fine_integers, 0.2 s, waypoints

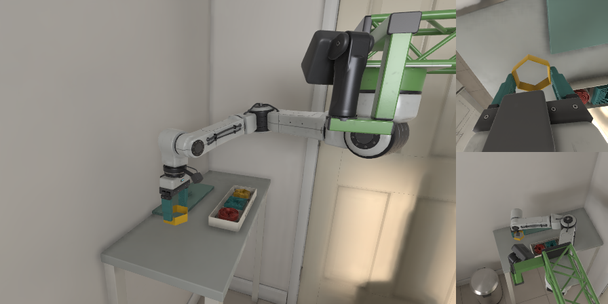R 858 81 70, 1 0 -100, -5 -100 0, 72. Camera 509 640 434, 30 -92 -25, -95 -32 4
85807,8123,7023,-31400,736,-113,7241

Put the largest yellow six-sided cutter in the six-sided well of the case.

83982,4087,8997,-31423,448,37,7028
